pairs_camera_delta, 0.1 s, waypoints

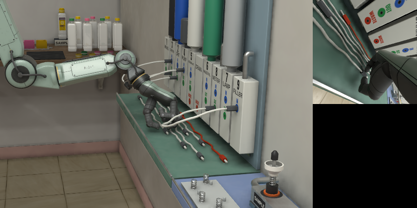R 23 86 1735, 3 97 -22, 100 -1 9, 8, tips 22 37 129, 23 76 131, 8 52 89, -13 48 80. Camera 552, 2 -96 -26

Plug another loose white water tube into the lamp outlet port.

position x=-18 y=+2 z=-3 rotation rx=-0.2 ry=+0.2 rz=+0.1 grip=-1 thumb thumb_x=+0 thumb_y=+0 thumb_z=+0 index index_x=+0 index_y=+0 index_z=+0 middle middle_x=+0 middle_y=+0 middle_z=+0 ring ring_x=+0 ring_y=+0 ring_z=+1
